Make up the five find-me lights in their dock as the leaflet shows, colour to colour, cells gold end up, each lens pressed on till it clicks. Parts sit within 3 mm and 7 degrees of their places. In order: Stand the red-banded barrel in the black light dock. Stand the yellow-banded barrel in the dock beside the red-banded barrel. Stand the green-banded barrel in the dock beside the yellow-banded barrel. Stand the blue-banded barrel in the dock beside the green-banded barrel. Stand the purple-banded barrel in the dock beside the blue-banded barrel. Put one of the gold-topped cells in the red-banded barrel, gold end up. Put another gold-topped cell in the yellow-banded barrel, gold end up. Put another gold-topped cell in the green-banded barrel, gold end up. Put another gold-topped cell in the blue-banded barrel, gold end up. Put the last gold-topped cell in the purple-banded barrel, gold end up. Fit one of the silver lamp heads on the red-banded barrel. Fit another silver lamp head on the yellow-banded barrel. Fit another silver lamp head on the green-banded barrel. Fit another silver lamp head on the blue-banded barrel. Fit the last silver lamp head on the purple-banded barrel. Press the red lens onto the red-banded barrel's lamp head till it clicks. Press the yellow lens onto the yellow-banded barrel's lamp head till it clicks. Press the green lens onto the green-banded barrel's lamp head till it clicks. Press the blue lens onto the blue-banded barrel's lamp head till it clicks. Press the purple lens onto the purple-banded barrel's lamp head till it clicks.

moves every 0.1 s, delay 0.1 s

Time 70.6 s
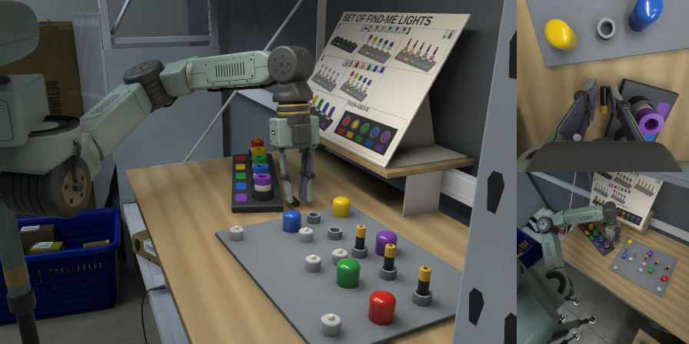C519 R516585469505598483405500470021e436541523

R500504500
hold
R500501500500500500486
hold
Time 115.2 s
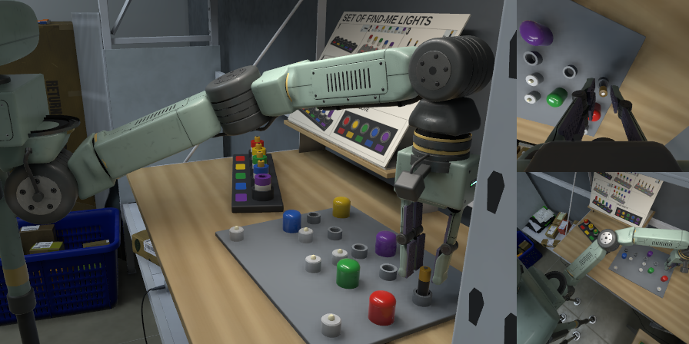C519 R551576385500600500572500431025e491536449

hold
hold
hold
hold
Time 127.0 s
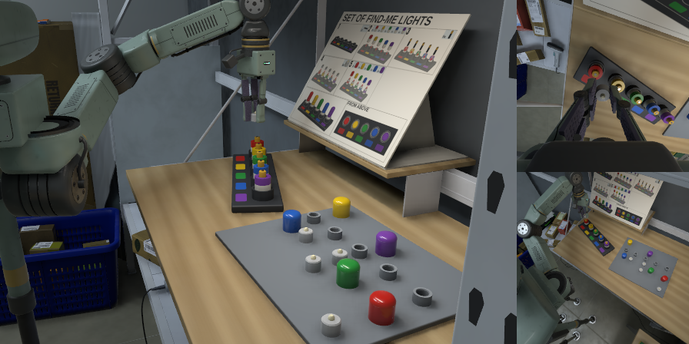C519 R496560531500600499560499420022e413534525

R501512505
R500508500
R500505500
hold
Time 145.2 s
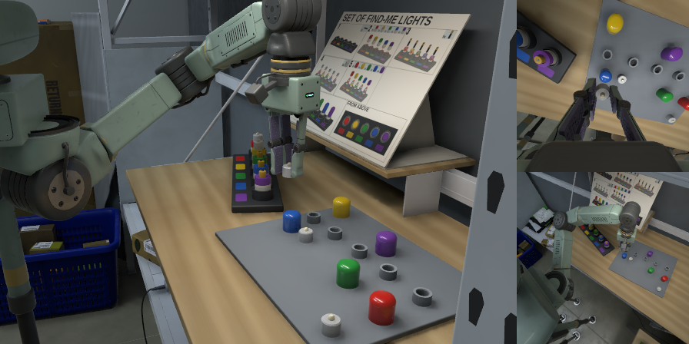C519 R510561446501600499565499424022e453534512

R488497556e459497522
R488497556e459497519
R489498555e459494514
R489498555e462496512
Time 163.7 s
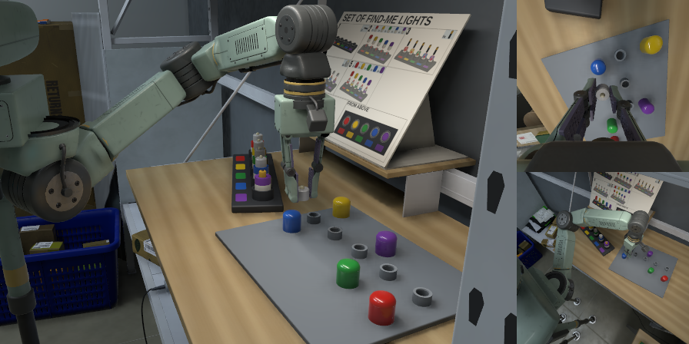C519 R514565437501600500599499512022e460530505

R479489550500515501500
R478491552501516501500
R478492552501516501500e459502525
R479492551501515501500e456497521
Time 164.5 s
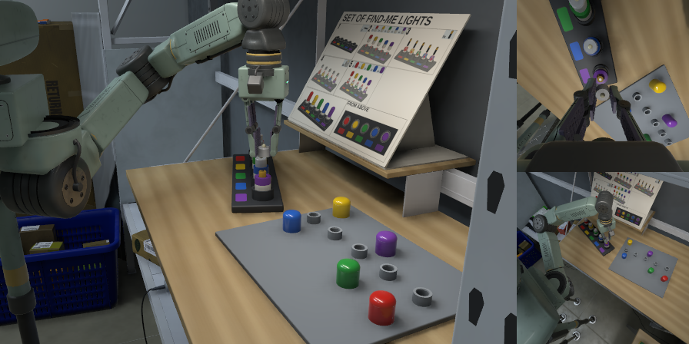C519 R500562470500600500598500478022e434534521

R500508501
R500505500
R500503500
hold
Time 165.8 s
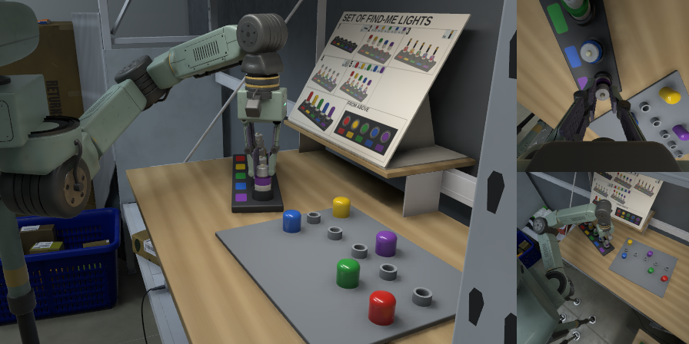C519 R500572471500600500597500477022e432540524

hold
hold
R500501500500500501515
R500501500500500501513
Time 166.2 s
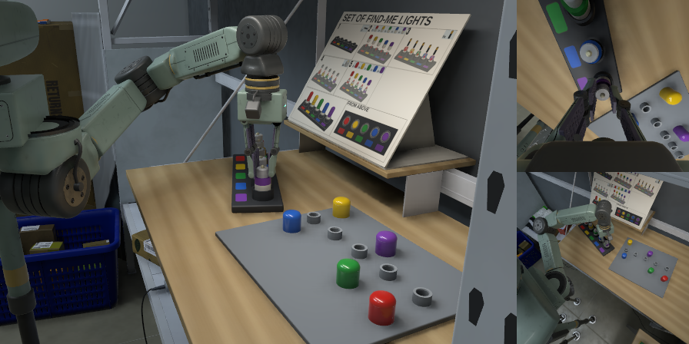C519 R500572471500600500597500477023e432540524

R500501500500500500500
hold
hold
hold
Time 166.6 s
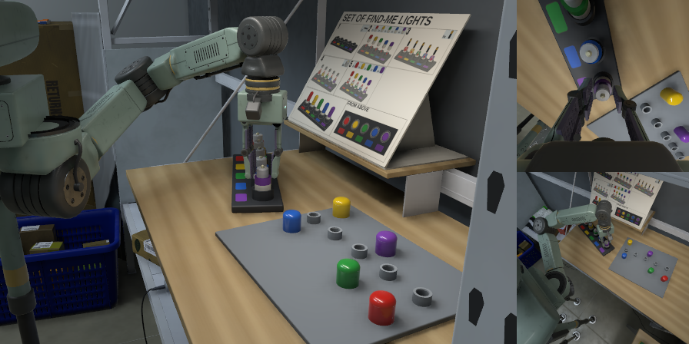C519 R500573471500600500597500477035e432540524

R500495500
R500486499
R503477492500501500500
R508473480500502500500
R514478465500503500508
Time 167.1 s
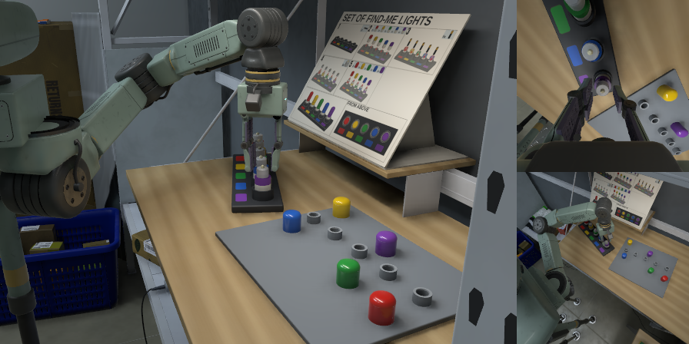C519 R501566469500600500597500477035e435535521

R518492454500504500500
R521501446500505500500
R521504445500505500500
R521504444500505500500
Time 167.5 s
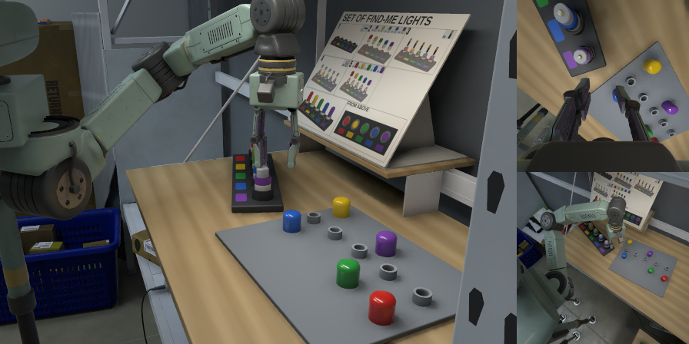C519 R508563450500600500596500471043e451530510

R521504446500505499500
R522504444500505499500e536491463
R522504444499505499500
R521504446499505499500
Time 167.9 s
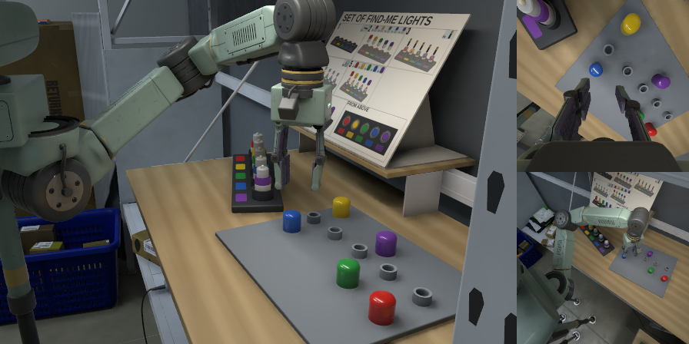C519 R517564427499600501593501464043e467526495

R521504447499505499500e536507458
R522504444500506499500e538514453
R522505445500505500500
R522505445500505499500
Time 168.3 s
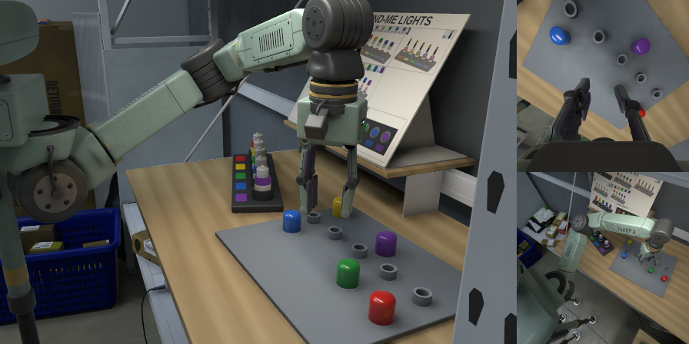C519 R525566405499600500590501457043e481530476

R521504445499505499500
R520506449499505499500
R518511455499505499500
R514516469
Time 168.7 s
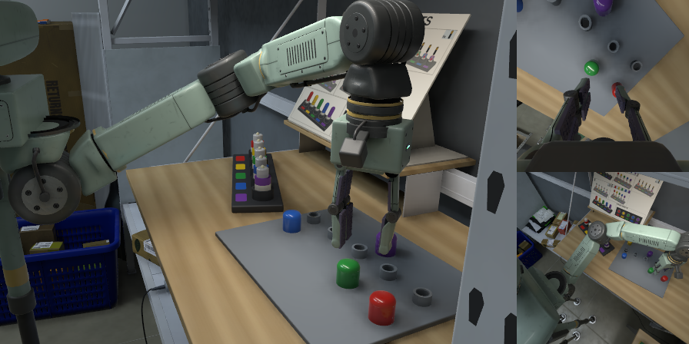C519 R534568383499600500587501451043e488532454

R507519483
R504517494
R501511499
R501505501
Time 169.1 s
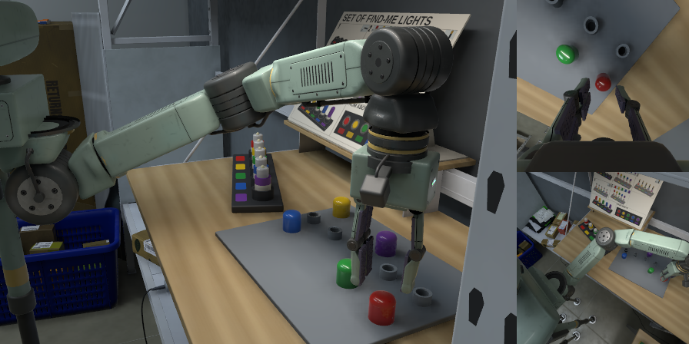C519 R536575376500600500586500449043e490535451

hold
hold
hold
R500507500
R499513500
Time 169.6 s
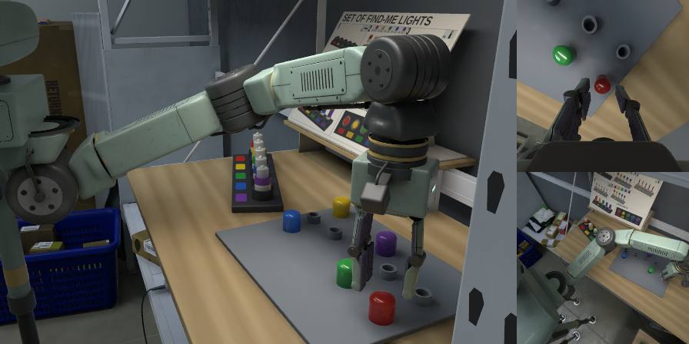C519 R536575377500600500586500449043e490536452

R500518500
R500518500
R500516500
R500511500
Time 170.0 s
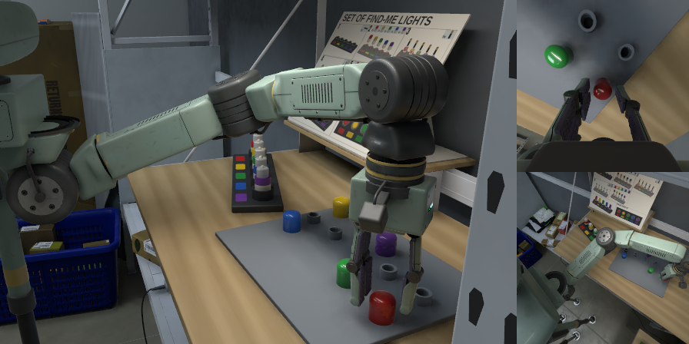C519 R536582377500600500586500450043e491539453

R500506500
hold
hold
hold
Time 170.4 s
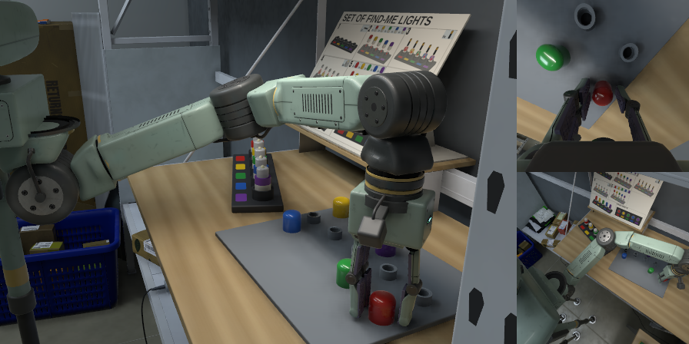C519 R536585377500600500586500449043e491539454

R500500500500500500479
hold
hold
hold
hold
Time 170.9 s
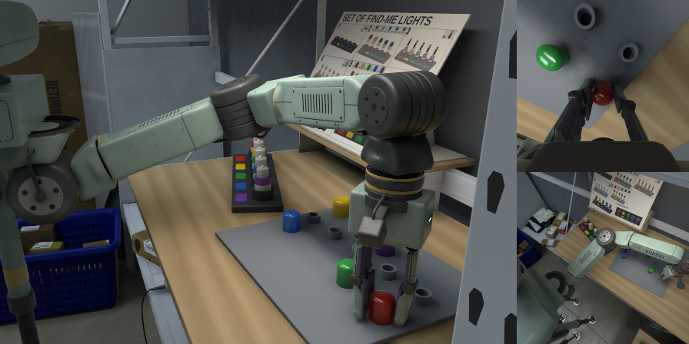C519 R536584377500600500586500449031e491539454

hold
hold
hold
R500495501
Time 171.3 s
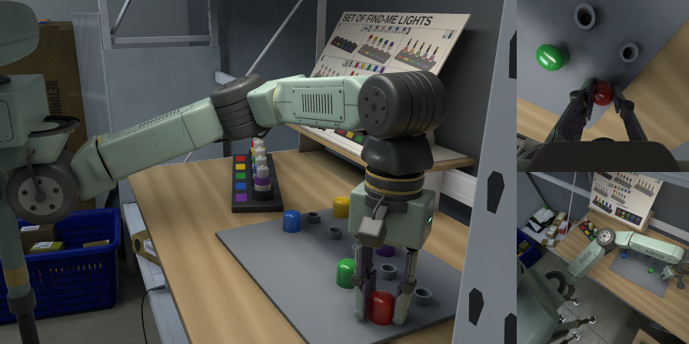C519 R536585377500600500586500449030e492540454

R500486501
R500473500
R499462499
R499455502
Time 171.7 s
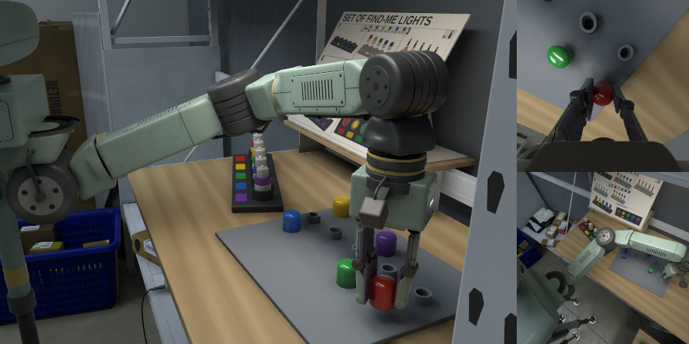C519 R536577377500600499586500450030e491537453

R498455508
R495464522
R491478539
R487490552
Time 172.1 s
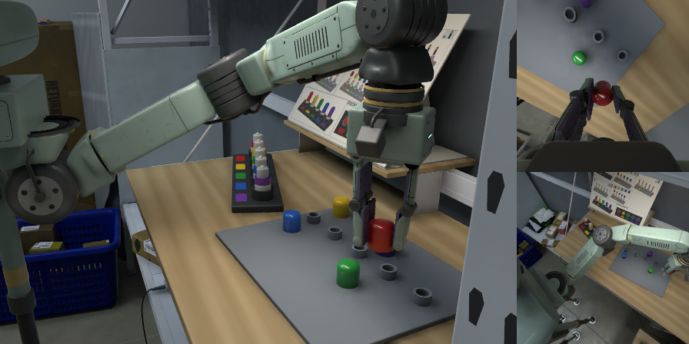C519 R535561382501600500586499450030e487529452

R486495557
R486498557
R485499557
R485499557
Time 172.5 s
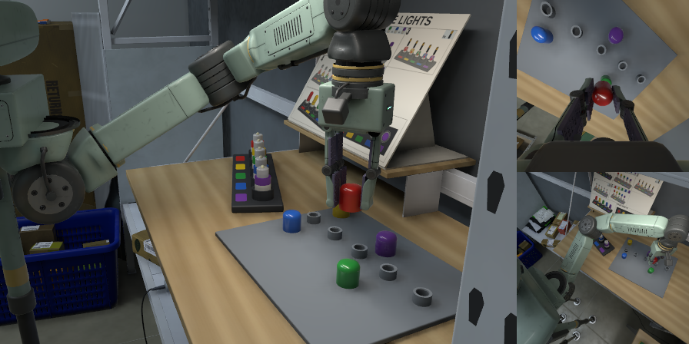C519 R528559408501600499586499449030e479528478

R485499558
R486499557
R486499557
R486498558501500501500
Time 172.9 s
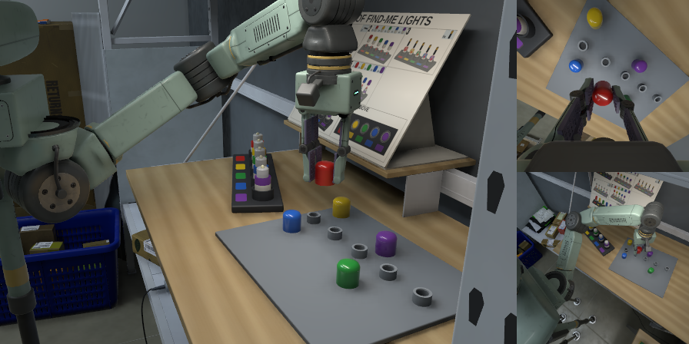C519 R523558431501600499586499449030e468530496

R485498558
R485498558
R486499557e466506530
R486499557e459496526
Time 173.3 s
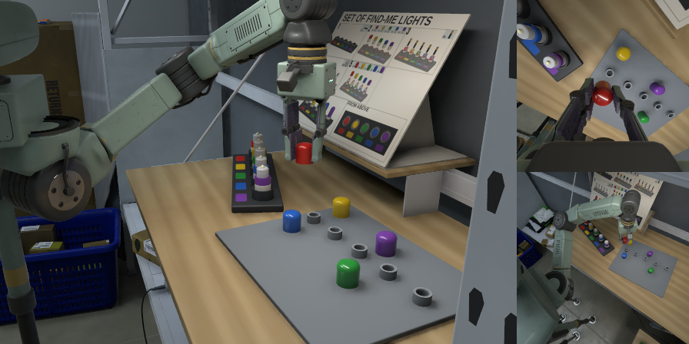C519 R517557452501600500586499449030e459533507

R486498557e459496523
R486498556e463499519
R486498558e460496516
R486498557e463496513
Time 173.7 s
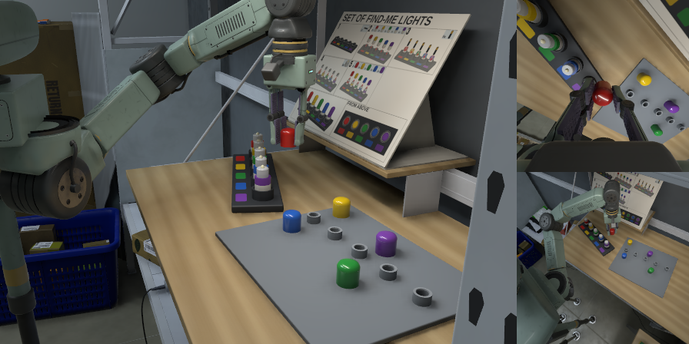C519 R511556479500600500586500449030e438532518

R485498556e469502512
R485499558e468500510
R486499558e469495505
R486497556e474497504
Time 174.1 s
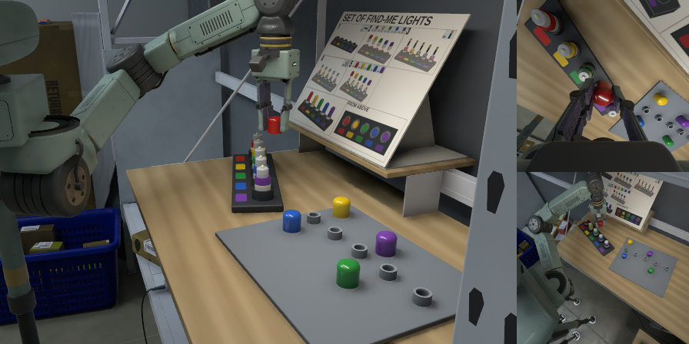C519 R505556502500600499586500449030e425532522

R486497556e480503505
R486498556e484504505
R486499555e486503503
R488504547e486496500
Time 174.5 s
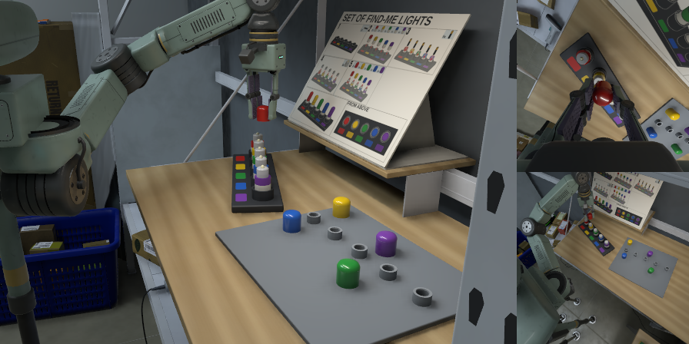C519 R500555522500600499586500449030e419533524

R491513535e487498501
R495517520e490502502
R498515509
R500509502
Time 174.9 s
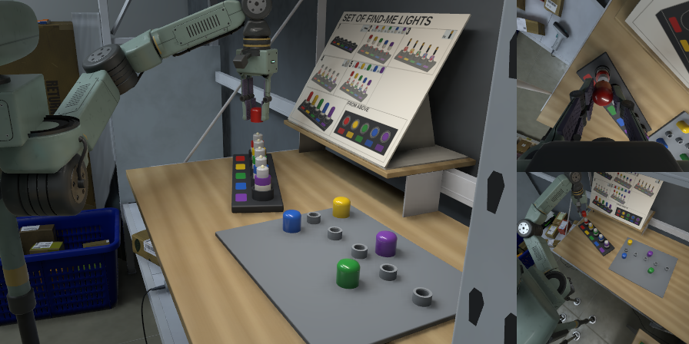C519 R497560535500600500586500449030e414534525

R500506500
hold
R500502500
hold
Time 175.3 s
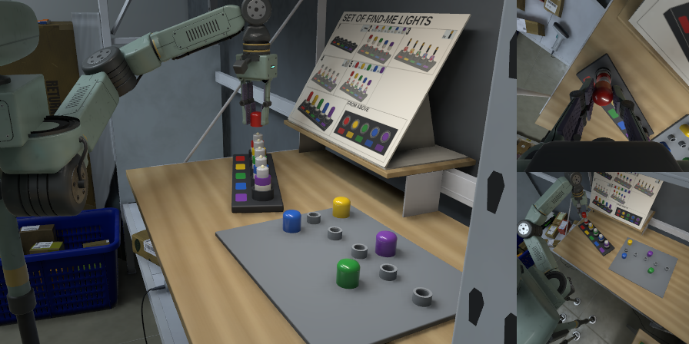C519 R497562535500600500586500449030e413534525

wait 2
R501505499
R501511498
R501513499
R500511500
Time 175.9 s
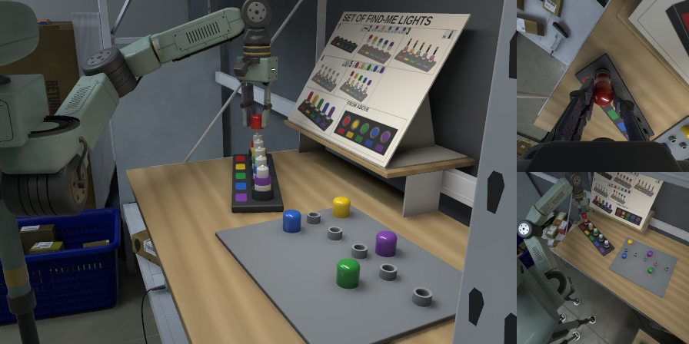C519 R497565535500600500586500449030e413536526

R500512500
R500514500
R500513500
R500509500
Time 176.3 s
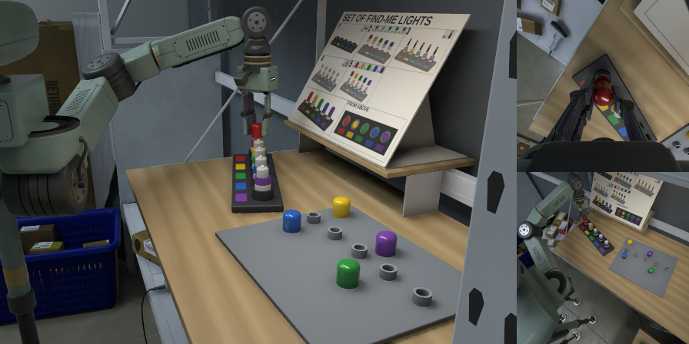C519 R497569535500600500586500449030e412538527

R500506500
R500505500
hold
hold
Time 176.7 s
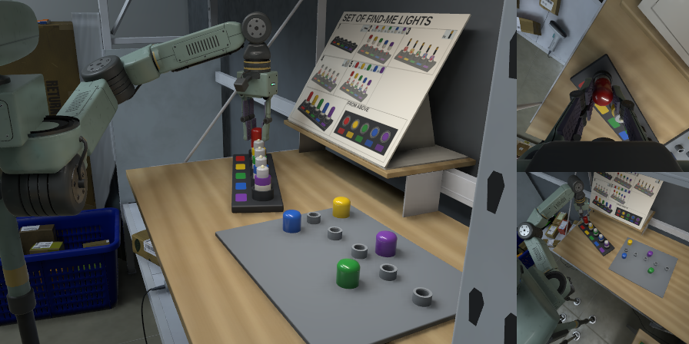C519 R497572535500600500586500449030e411539528

R500501500
hold
hold
hold
R500500500
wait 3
R500500500500500500515
R500500500500500500513
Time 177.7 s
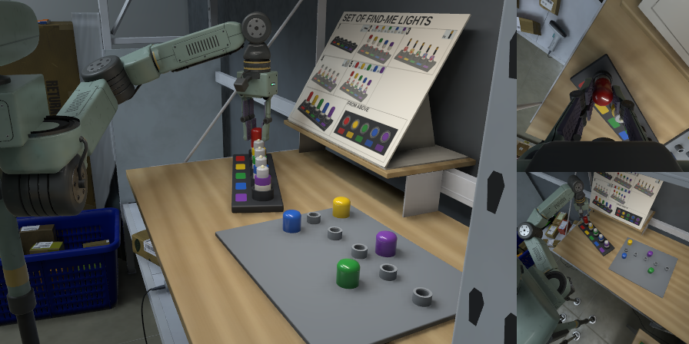C519 R497572535500600500586500449032e412539527

hold
hold
hold
R500496500
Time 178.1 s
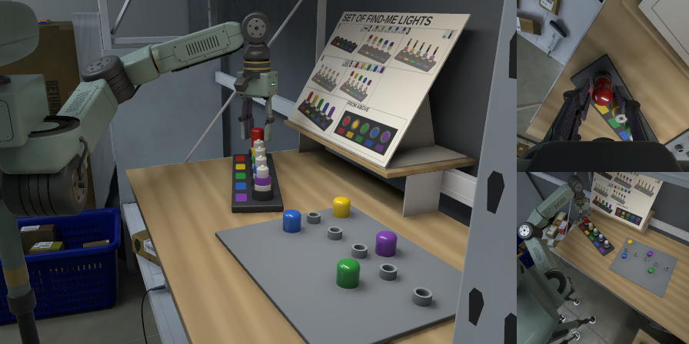C519 R497572535500600500586500449043e412539527

R500490500
R502479497
R504469492
R510471480500502500500
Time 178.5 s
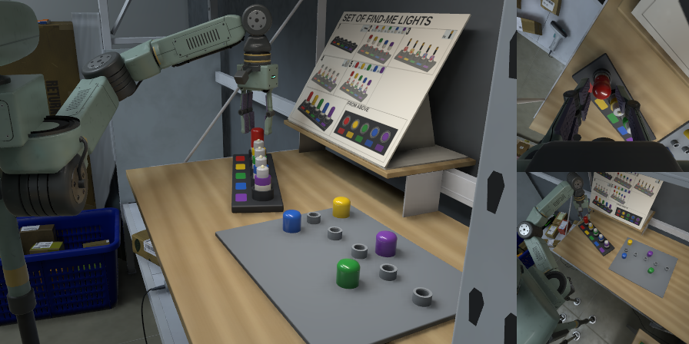C519 R498564533500600500586500450043e414535526

R517482465500503500500
R522494455500503500500
R525499450500503500500
R525501449
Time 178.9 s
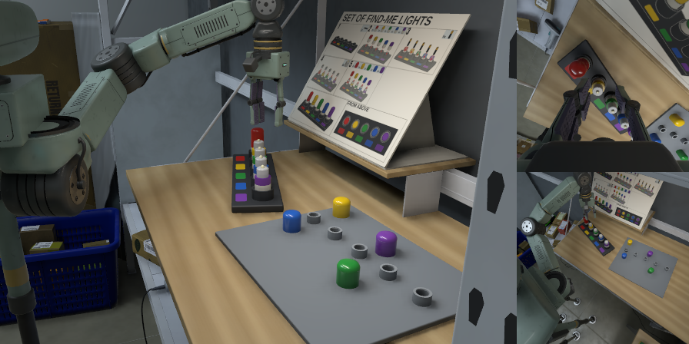C519 R506559517500600500584500446043e422532523

R524502450500502500500
R524502451499503500500
R524501450499503500500e529492487
R524502450500503500500
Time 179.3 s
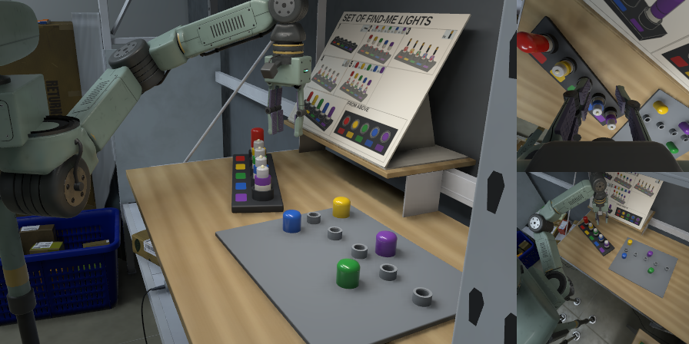C519 R514560499500600500582500443043e430530520

R524502450500503500500
R525502450500503499500
R524501451499502499500
R524501450499503500500
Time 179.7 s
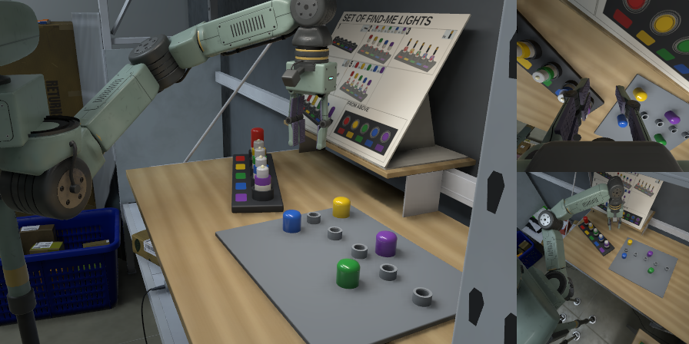C519 R525561476500600500580500440043e447527511

R524502451500503500500
R522506456500503500500
R518512462
R512520475499501499500
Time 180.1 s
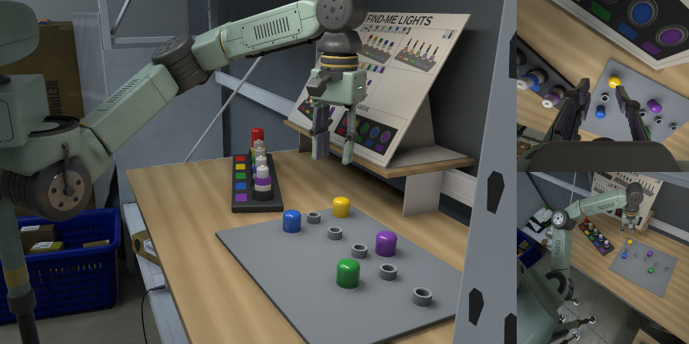C519 R533562459499600500578501437043e458527504

R507526487
R503526495
R501522499e499506505
R500515500
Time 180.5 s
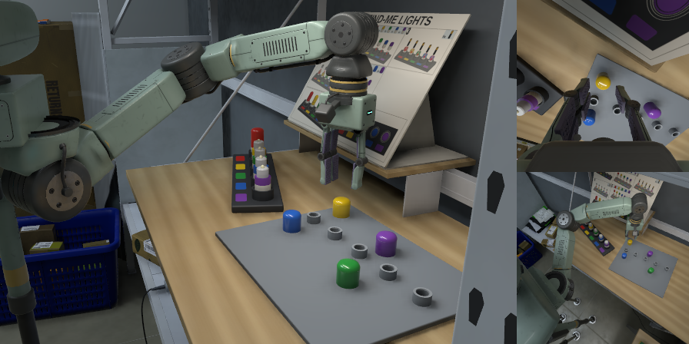C519 R536573454500600500577500437043e462531503

R500508501
R500503500
hold
hold
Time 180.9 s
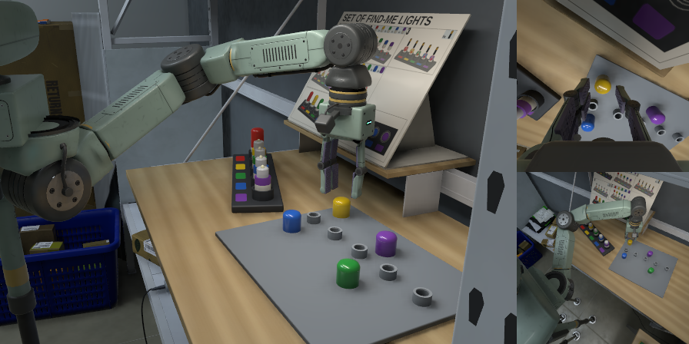C519 R536575454500600500577500437043e462531503

R500501500
R500507500
R500513499
R500518499
R500518500
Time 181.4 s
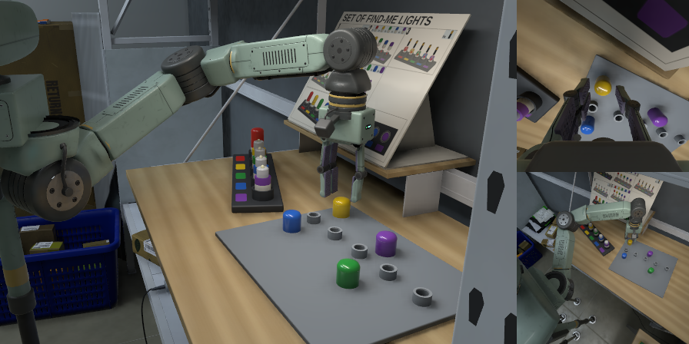C519 R536579454500600500577500437043e462533504

R500515500
R500511500
hold
R500502500
